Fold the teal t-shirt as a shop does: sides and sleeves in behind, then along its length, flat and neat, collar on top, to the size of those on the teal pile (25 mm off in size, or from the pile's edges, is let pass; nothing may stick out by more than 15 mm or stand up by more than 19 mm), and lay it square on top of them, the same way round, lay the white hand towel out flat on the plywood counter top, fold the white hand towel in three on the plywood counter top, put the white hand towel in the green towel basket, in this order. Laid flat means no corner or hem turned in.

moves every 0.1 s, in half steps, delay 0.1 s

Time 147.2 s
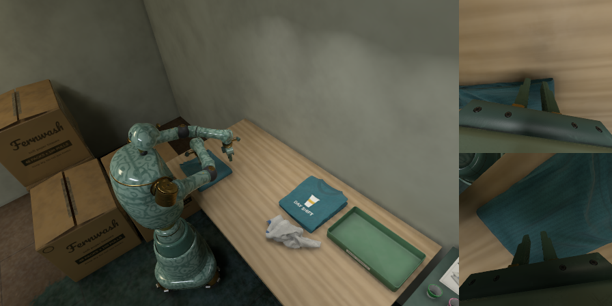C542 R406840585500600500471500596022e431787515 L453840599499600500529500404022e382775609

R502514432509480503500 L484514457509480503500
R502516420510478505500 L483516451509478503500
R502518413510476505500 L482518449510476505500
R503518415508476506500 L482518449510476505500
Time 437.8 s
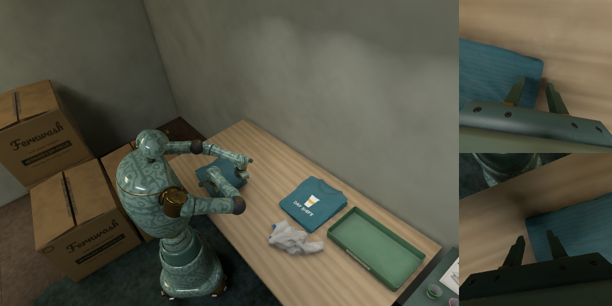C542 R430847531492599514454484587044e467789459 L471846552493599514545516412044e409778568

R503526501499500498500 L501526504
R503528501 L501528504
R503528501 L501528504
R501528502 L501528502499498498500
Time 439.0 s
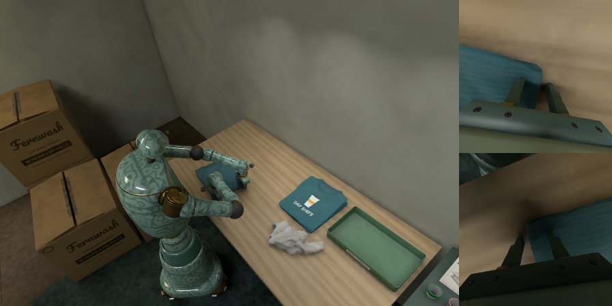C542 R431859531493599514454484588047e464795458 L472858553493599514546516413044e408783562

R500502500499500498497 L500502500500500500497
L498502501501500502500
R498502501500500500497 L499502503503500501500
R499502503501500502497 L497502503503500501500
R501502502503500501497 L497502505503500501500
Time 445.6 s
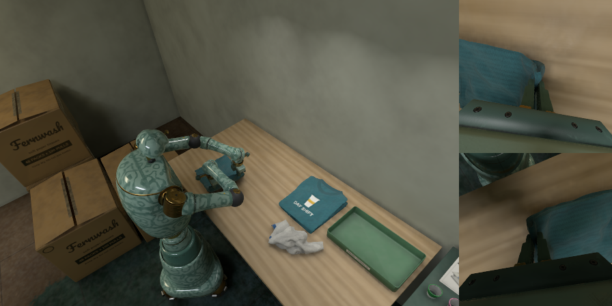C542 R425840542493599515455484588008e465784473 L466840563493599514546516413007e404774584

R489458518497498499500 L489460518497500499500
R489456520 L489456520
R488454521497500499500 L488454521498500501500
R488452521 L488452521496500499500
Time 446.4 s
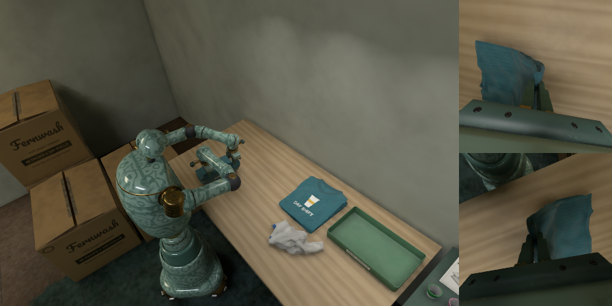C542 R420820551494599510454488588008e463768486 L461820572495599510546511412007e398763596

R489444518497498499500e488454529 L491444518496498499500
R489440520497500499500e485450528 L489440518
R489436518497500499500e485448526 L489436518497500499500
R489432518497500499500e481446527 L491432518497500499500
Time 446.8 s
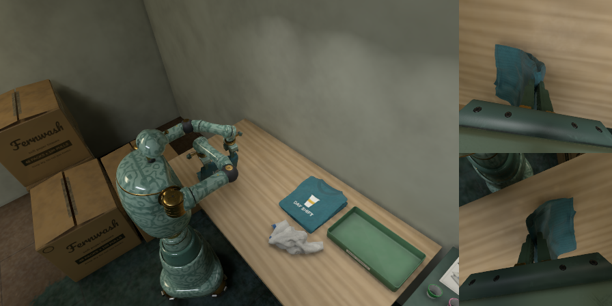C542 R418807555495600508454490588008e460757492 L459807577496600508547509412007e394755601

R489428520496500499500e479442525 L491428518496500499500
R489426518495500497500e474440525 L491426518496500499500
R487424519 L491424518497500499500
R489424518497500499500 L491422518497500499500
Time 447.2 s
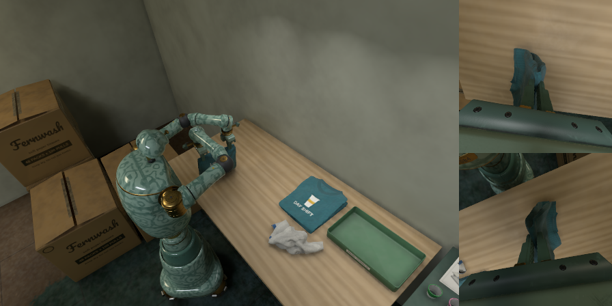C542 R416791560497600505454494588008e455743497 L457791581497600505547506412007e391745603

R491428518497500499500 L490426516496500499500
R490430516497500497500 L492430515495500497500
R491434513497500497500 L492434515
R493440513497500499500e470462511 L491440513497500499500
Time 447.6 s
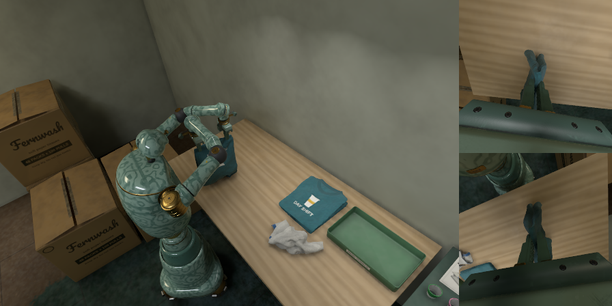C542 R414775564498600503454497589008e448731500 L455775584499600502546503411007e389736604

R495448510496498499500e470470511 L495446510497498497500
R498460507495496497500e472474511 L497458511497496497500
R501468502496492495500 L495468512495490497500
R507476496496482493500 L497476509494482495500
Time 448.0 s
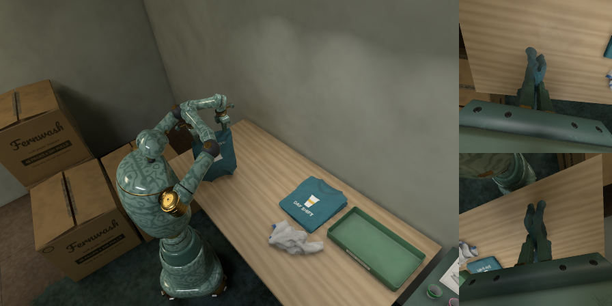C542 R413765566500600500452500588008e442725502 L454765587501600500549500413007e386731604

R516478491494474494500 L499478509496474493500
R525480486493470492500 L500480508495470491500
R530482482493470492500 L501482510493470492500
R535484477493470492500 L501484510493472492500
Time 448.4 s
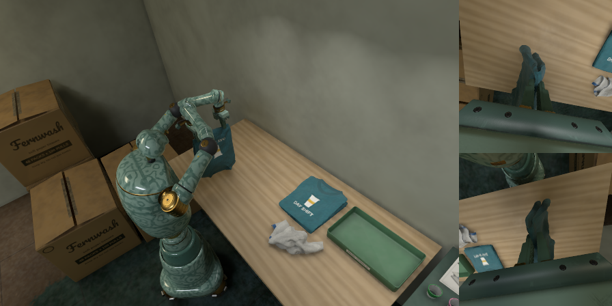C542 R417761563506600496435507576008e442723501 L454760589506600496565493424007e383729606

R540486473495470491500 L501486510493470492500
R544486472496470493500e520486477 L502486508493470492500
R546488471494472494500e518480471 L502486508496472493500
R547488471493472492500e518480469 L502488506496472493500
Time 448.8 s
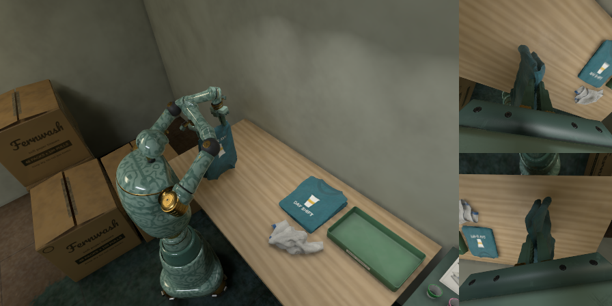C542 R426758558513599494420514559008e446720495 L455757592514599493579485441007e380728608

R547488471493470492500e518482469 L502490506493470492500
R546490471493472492500e518484469 L502490506493470492500
R546492473493472492500e516484470 L501490504494472494500
R543492476495472491500e516490472 L501492502496472493500
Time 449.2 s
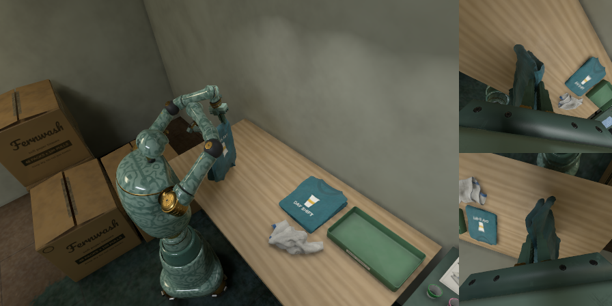C542 R437756552520598492411522539008e451716489 L455755593521597492589478461007e377727609

R540492479495474491500e515492472 L500494500497472490500
R536494482497474490500e515494474 L499494498499474490500
R535494483501474489500e521502473 L499494496501476489500
R535494483501476489500 L498494494501476489497
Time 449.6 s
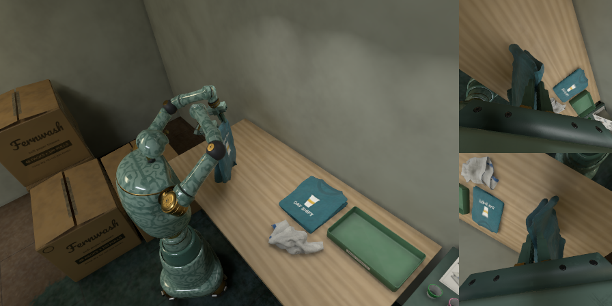C542 R446754547529596495406529520008e455716482 L455754593529596495594471480006e373726611

R535494485501476489500 L497494490501476489500
R533496486501476489500e521506473 L499496490501478489500
R533496486501478489500e520506471 L498496488501478489500
R531496486501478491500 L498494486501478491500
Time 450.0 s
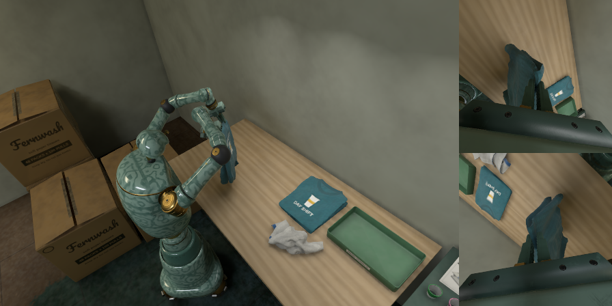C542 R454754544537593502407537503008e460718477 L455753591537593502593463497006e370725613

R532496488501478491500 L498494486501478491500
R532496488501480489500 L500496485501478491500
R530496489501480489500 L497496484501480491500e494480494
R528496489501480491500e516510472 L497496482501480491500
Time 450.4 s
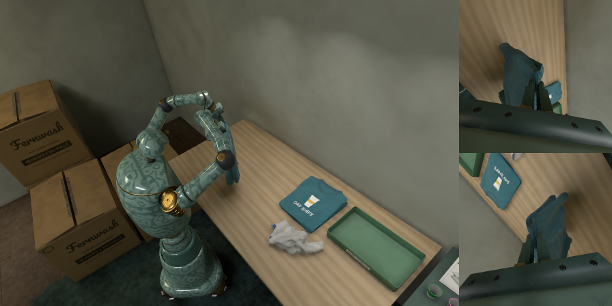C542 R461753542542590509411543488008e465723472 L455753588542590509589457512006e368722612

R528496489501482491500 L498496482501480491500
R528496489501482491500 L498498482502482493500
R527498492502482493500 L498498482502484493500
R525498492500484494500 L497498482501484491500
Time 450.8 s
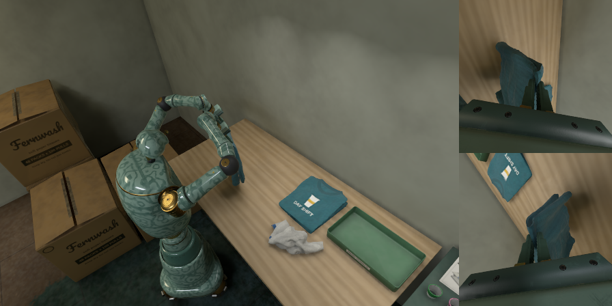C542 R467752539546587517416549476008e468727466 L455752584546587517584451524006e368718610

R523498493500484492500 L497496482501484491500
R521498493501484491500 L497496482500484494500
R523498493502486493500 L497498484500484494500
R521498493501486496500 L499498484502486493500
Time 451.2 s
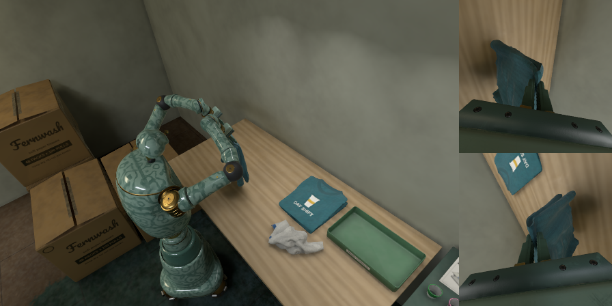C542 R473752538548584523423554466008e471733463 L454752580548584523577447534006e369715608

R519498494501486496500 L497498484501488496500
R519498494502488493500 L497498484501488496500
R517498495500490494500 L498498486501488496500
R510500497501494496497
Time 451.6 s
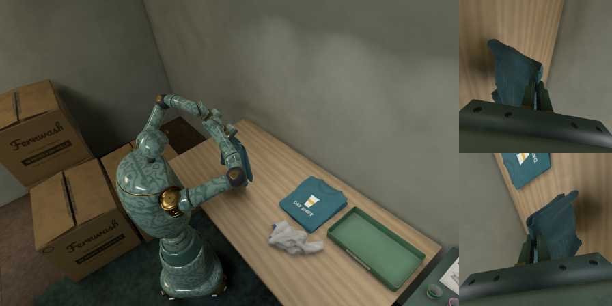C542 R478752537549582528428557459008e473739460 L454752577549582529571443541006e370712605

hold
R498498501500500500500
L497498499499500498500
hold
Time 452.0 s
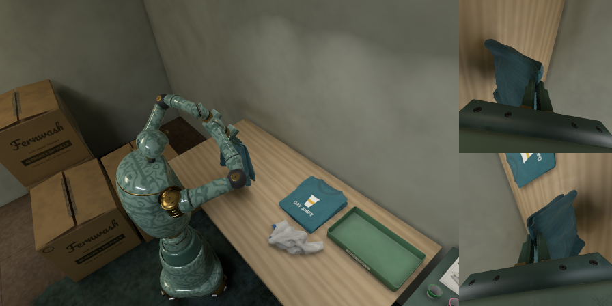C542 R478752537550582529430558458008e474739460 L454752577549582529570443542006e370712605

hold
hold
hold
hold
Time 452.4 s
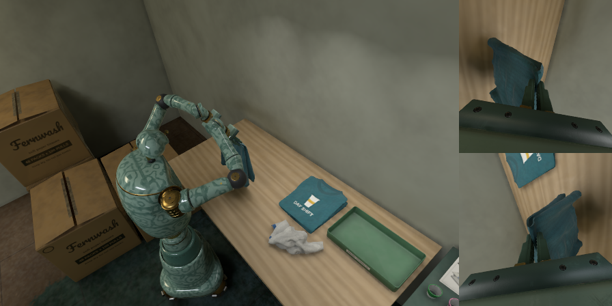C542 R478752537550582529430557458008e474739460 L454752576550582529570443542006e370712605

hold
hold
hold
hold
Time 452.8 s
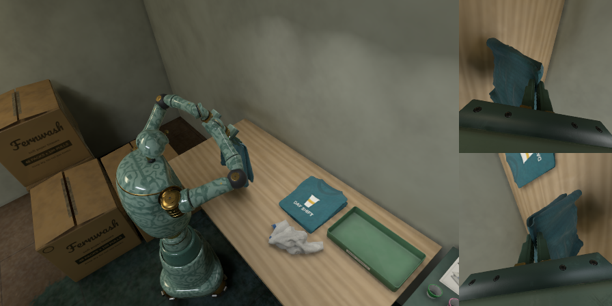C542 R478752537550582529430557458008e474739460 L454752576550582529570443542006e370712605

hold
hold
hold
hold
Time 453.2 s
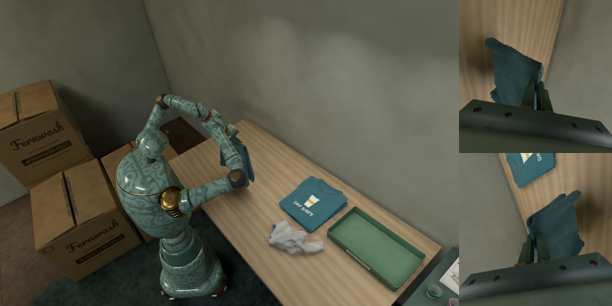C542 R478752537550582529430557458008e474739460 L454752576550582529570443542006e370712605

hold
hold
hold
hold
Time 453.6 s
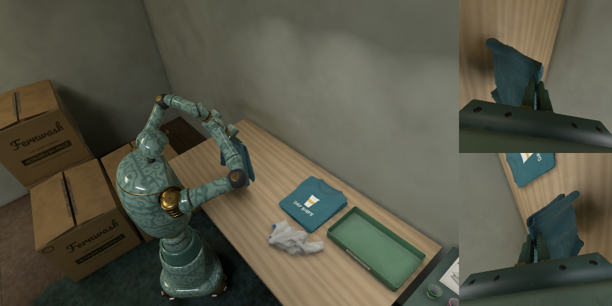C542 R478752537550582529430557458008e474739460 L454752576550582529570443542006e370712605

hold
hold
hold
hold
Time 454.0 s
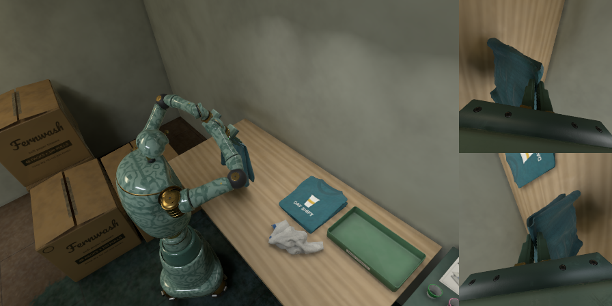C542 R478752537550582529430557458008e474739460 L454752576550582529570443542006e370712605

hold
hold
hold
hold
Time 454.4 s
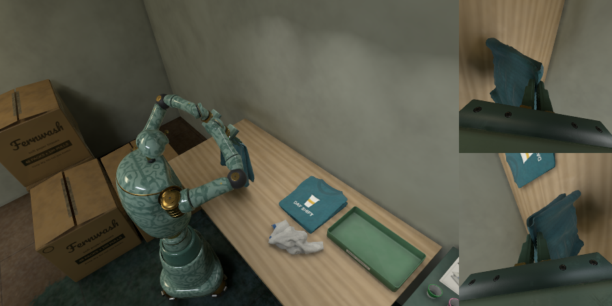C542 R478752537550582529430557458008e474739460 L454752576550582529570443542006e370712605

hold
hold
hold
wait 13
B501498500
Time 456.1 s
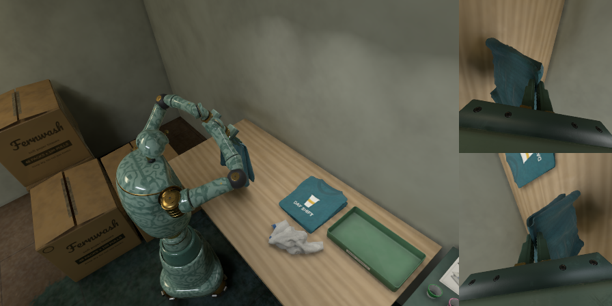C542 R478752537550582529430557458008e474739460 L454752576550582529570443542006e370712605

B502493501
B504485501
B507476502
B510468503
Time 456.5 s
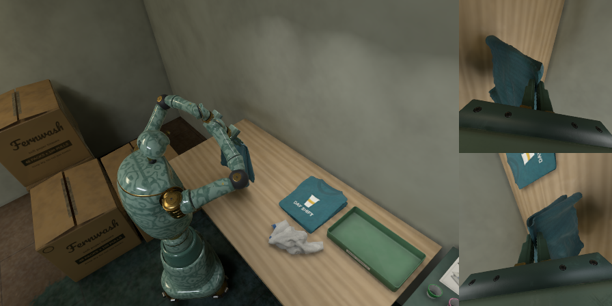C542 R482752533550582529430558458008e478739456 L458752573550582529570442543006e374712600

B512462503
B513455504
B515449504
B517444505
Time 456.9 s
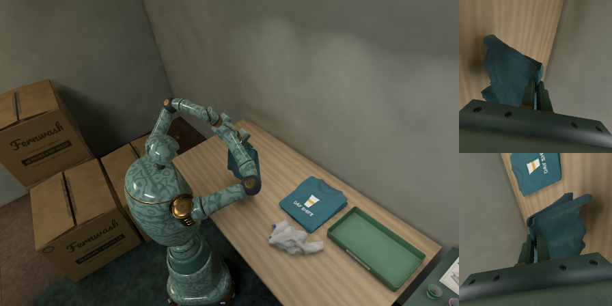C542 R497752521549582530430558457008e494739444 L472752560549582530569442543006e388712587

B518441505
B519438505
B520435506
B520433506
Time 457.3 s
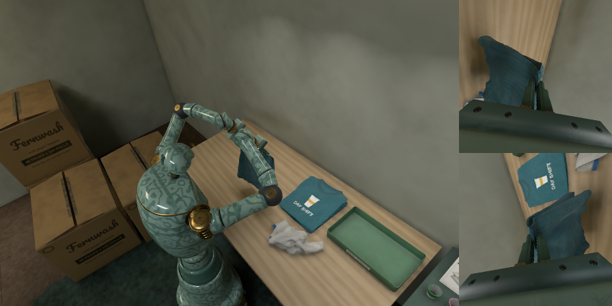C542 R518752504549582531431557456008e516739427 L492752543549582531569443544006e408712568

B520433505
B520435505
B519437506
B518440505
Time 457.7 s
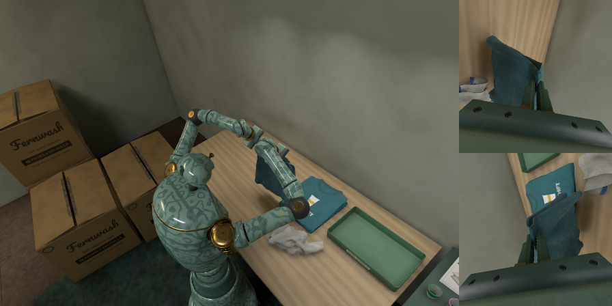C542 R541752486548582531432557455008e539739409 L514752524548582532568443546006e429712549

B517444505
B516448504
B514453504
B512460503
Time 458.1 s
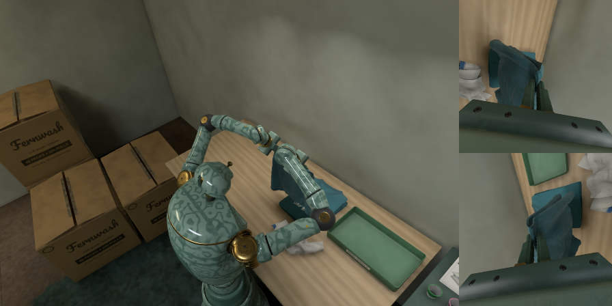C542 R559752472548582532432557454008e558739395 L532752510548582532567443546006e446712533

B510467503
B507474502
B505482502
B503491501
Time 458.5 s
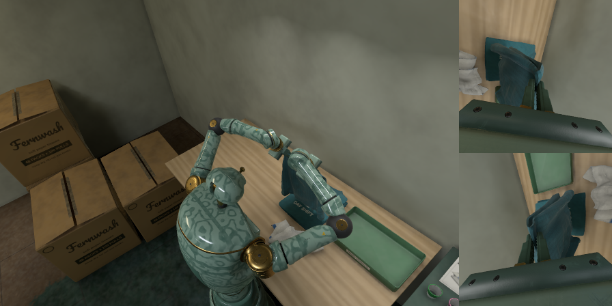C542 R568752465547582533433557453008e568739388 L541752503547582533567443547006e455712525

hold
hold
hold
hold
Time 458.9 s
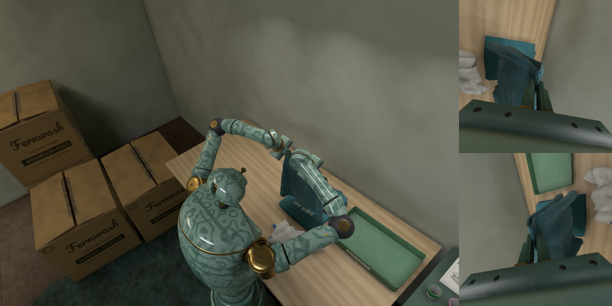C542 R568752465547582532433557453008e569739388 L541752503547582532567442547006e455712525

hold
hold
hold
hold
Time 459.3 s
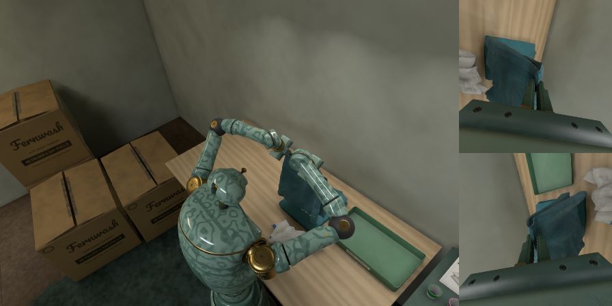C542 R568752465547582532433557453008e569739388 L541752503547582532567443547006e455712525

hold
hold
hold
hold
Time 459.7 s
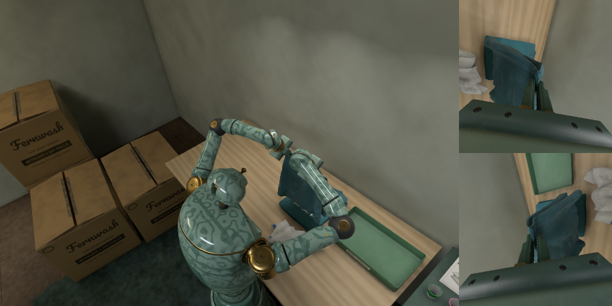C542 R568752465547582532433557453008e569739388 L541752503547582532567443547006e455712525

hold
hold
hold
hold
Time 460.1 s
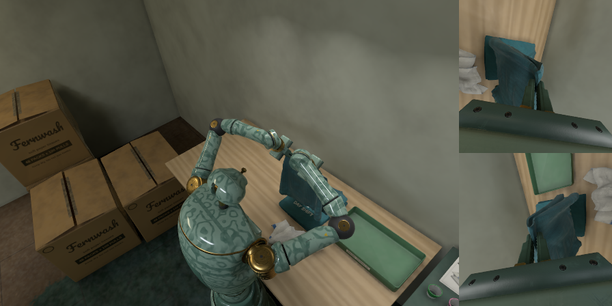C542 R568752465547582532433557453008e569739388 L541752503547582532567443547006e455712525

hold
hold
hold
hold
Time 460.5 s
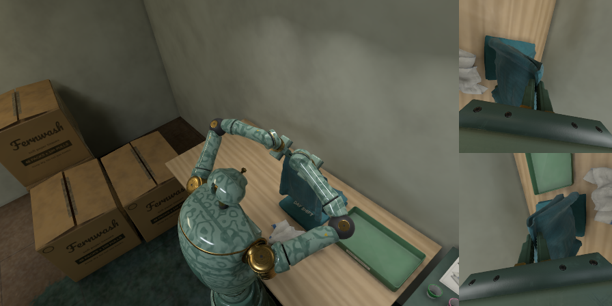C542 R568752465547582532433557453008e569739388 L541752503547582532567443547006e455712525

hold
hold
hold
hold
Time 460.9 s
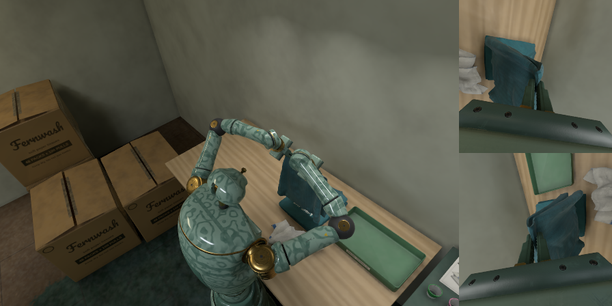C542 R568752465547582532433557453008e569739388 L541752503547582532567443547006e455712525

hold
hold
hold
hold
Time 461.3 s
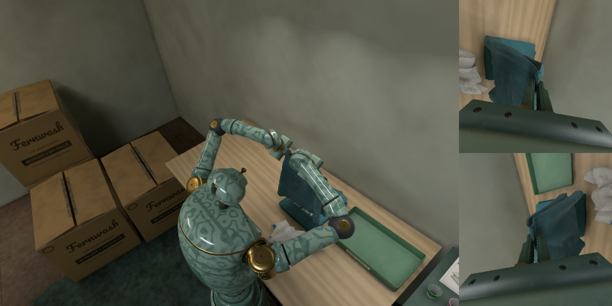C542 R568752465547582532433557453008e569739388 L541752503547582532567443547006e455712525

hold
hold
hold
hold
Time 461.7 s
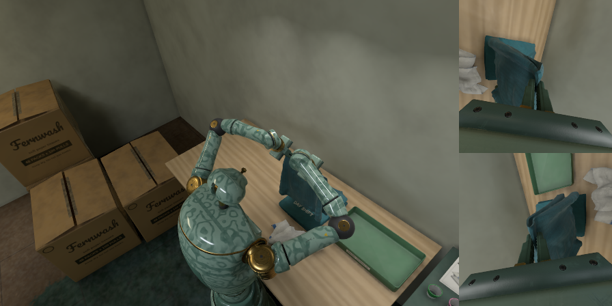C542 R568752465547582532433557453008e569739388 L541752503547582532567443547006e455712525

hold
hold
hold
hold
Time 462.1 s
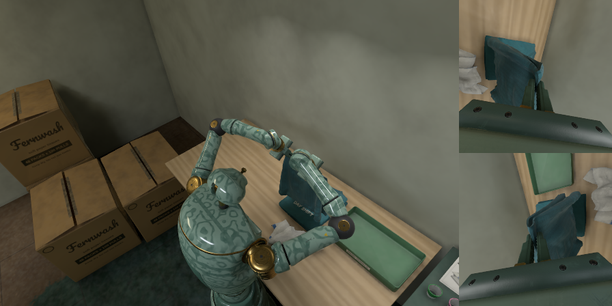C542 R568752465547582532433557453008e569739388 L541752503547582532567443547006e455712525

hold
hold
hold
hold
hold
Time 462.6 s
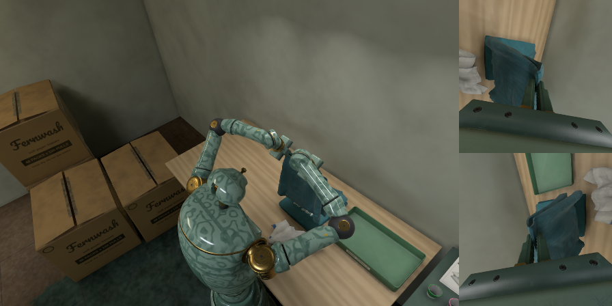C542 R568752465547582532433557453008e569739388 L541752503547582532567443547006e455712525

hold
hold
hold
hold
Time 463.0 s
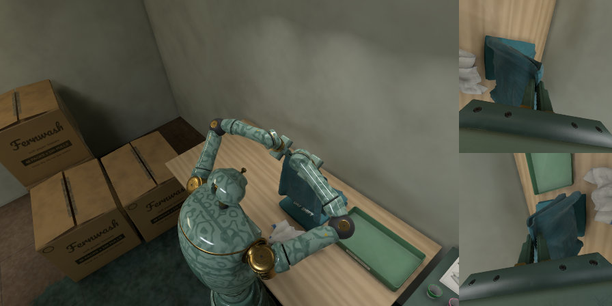C542 R568752465547582532433557453008e569739388 L541752503547582532567443547006e455712525

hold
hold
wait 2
R506498506501500497500 L506498505501500497500
R512500513503500495500 L512500513503500495500
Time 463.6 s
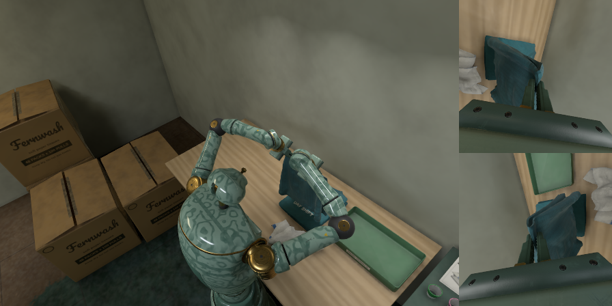C542 R569752465548581533433558454008e569740389 L542752503548581533567442547006e455712525

R518500517505500494500 L516500518505500494500
R521498521506500492500 L519500519506500494500
R523500520506500492500 L520498519506500492500
R524500522506498492500 L523498520505500490500
